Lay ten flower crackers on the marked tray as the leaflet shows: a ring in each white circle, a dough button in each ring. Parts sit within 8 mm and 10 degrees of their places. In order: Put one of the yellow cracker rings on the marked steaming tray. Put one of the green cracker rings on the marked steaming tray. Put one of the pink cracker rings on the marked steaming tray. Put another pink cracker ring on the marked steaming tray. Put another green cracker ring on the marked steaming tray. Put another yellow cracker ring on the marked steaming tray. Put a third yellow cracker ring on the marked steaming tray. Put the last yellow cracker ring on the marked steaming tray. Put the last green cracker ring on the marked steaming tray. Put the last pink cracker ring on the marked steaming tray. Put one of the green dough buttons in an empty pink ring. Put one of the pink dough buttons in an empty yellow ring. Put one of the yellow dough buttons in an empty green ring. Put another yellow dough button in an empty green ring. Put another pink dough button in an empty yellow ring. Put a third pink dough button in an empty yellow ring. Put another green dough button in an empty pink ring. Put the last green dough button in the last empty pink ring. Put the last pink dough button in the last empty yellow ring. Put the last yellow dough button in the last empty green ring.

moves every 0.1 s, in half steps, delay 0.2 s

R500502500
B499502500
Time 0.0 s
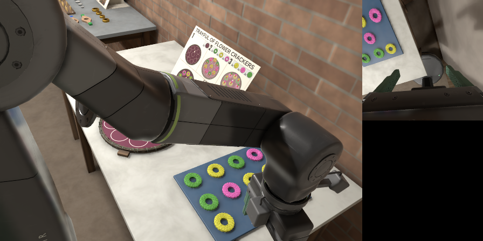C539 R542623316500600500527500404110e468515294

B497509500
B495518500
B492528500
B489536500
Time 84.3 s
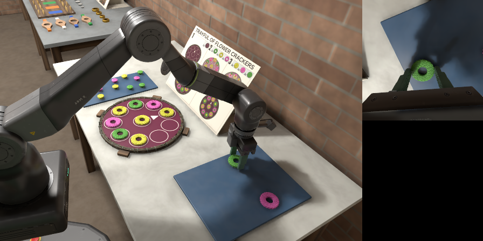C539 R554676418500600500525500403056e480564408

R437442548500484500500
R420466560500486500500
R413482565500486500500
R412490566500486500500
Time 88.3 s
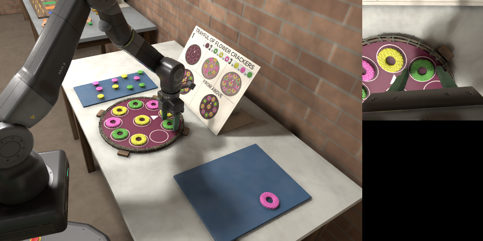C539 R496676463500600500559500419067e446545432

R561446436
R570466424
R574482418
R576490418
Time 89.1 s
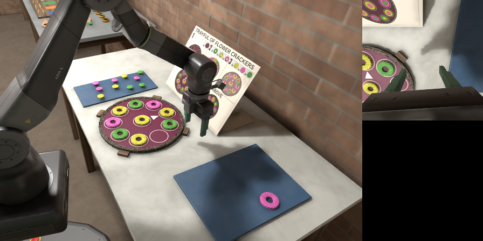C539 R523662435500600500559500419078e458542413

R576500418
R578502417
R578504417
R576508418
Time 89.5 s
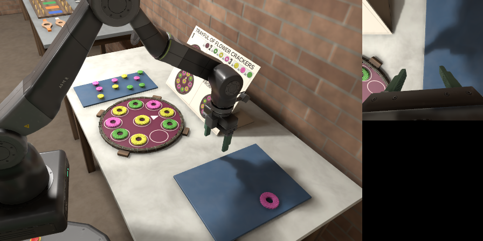C539 R539661417499600500559500419078e468548404

R576510418
R576512418
R576516418
R573522421
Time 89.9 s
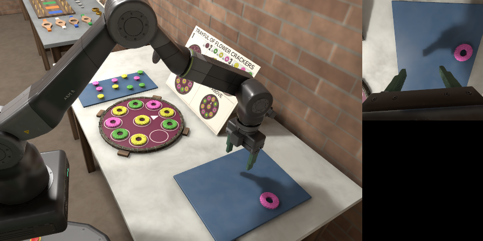C539 R556663399499600500559501419078e479557396

R565532428
R554538441
R536536460
R519528478
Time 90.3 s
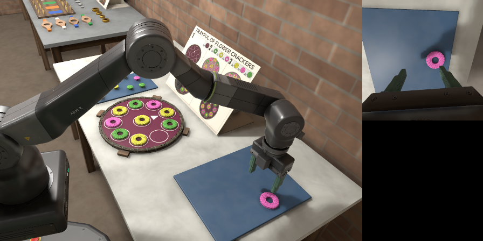C539 R571668383499600500559501419078e489571388

R508516493
hold
R498500501
hold
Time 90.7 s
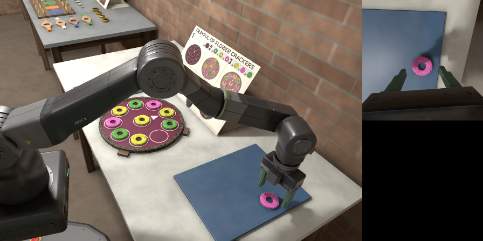C539 R575673379500600500559500419078e492576387

hold
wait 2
R496500501
hold
hold
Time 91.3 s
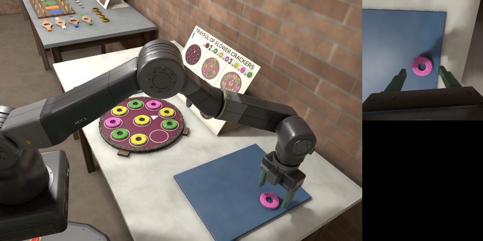C539 R575673379500600500559500419078e491575387

hold
R497518499
R497534499
R498536501
R498524501499500498477
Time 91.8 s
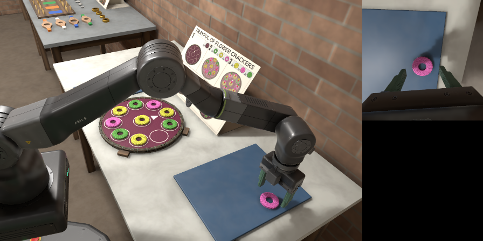C539 R575676379500600500559500419078e492577387

R498514501
R497508499500500500500
hold
hold
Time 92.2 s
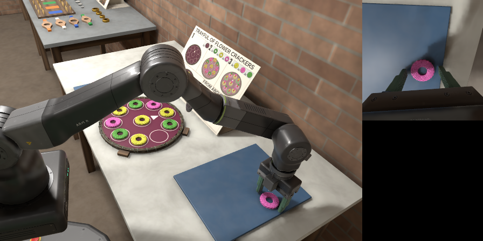C539 R575680379500600500559500419057e493579387

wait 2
R496484501
R493464505
R477438517
R455428532
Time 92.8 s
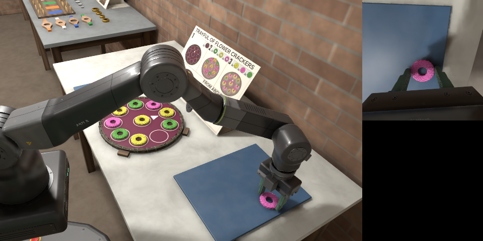C539 R575678379500600500559500419057e492576387

R433436549
R421458558
R413476565
R412486566
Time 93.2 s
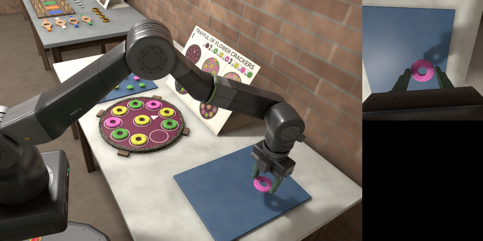C539 R564665387500600500559500419057e481559392

R410494566
R410496566
R410498566
R410498566
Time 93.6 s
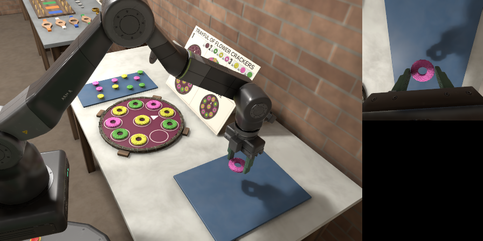C539 R545662401501600500559499419057e469547399

R412500568
R412502568
R410506566
R410508566
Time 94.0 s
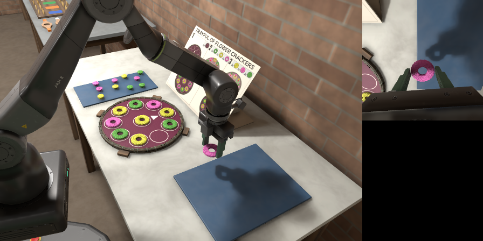C539 R527662416501600500559499419057e458539406

R412510566
R412512566
R411516564
R413524563
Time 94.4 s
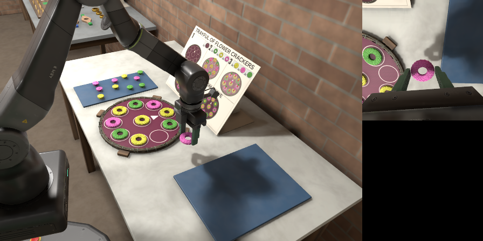C539 R508663430501600499559499419057e448535413

R423532557
R437540548
R458538531
R478530515
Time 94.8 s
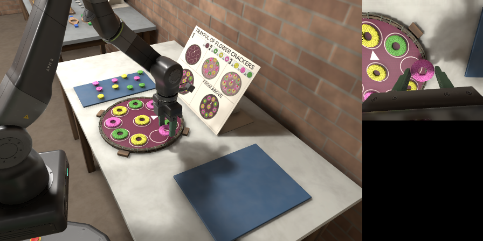C539 R491669443501600499559499419057e441535422

R491516504
hold
hold
hold
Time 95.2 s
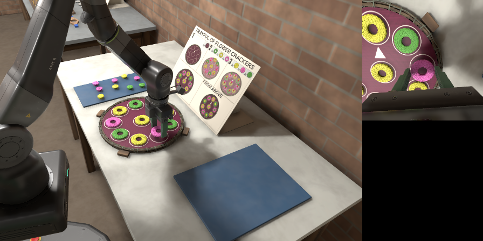C539 R486674446500600500559499419057e442537425

R500502500
hold
R502502499
hold
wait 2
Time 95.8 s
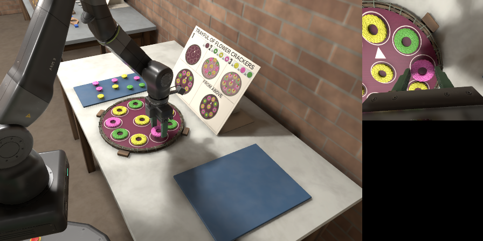C539 R487674447500600500559500419057e442537425

R499514498
R499526498
R499528498
R497520499500500500510
hold
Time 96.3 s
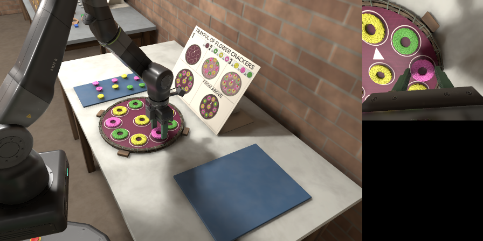C539 R487677446500600500559500419057e444540427

R500504500
hold
hold
hold
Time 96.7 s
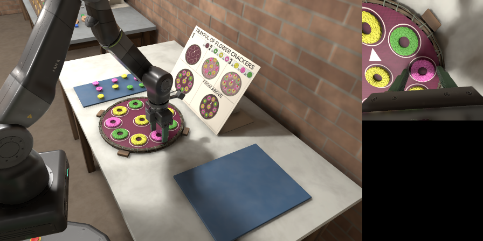C539 R487679446500600500559500419067e444540427

hold
R498484501
R494466507500500500477
R485446527
R472436551
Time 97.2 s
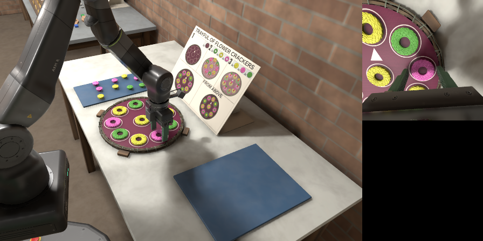C539 R486675447500600500559500419067e442538426

R462448574
R457468589
R453486597
R452492598
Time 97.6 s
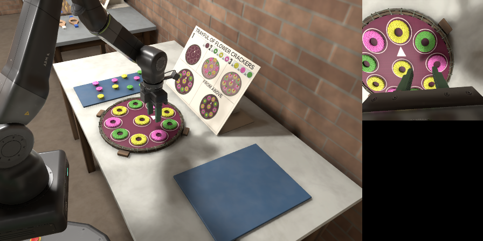C539 R479664462500600499559499419044e432534427

R452498598
R452498598
R452502598
R451502596
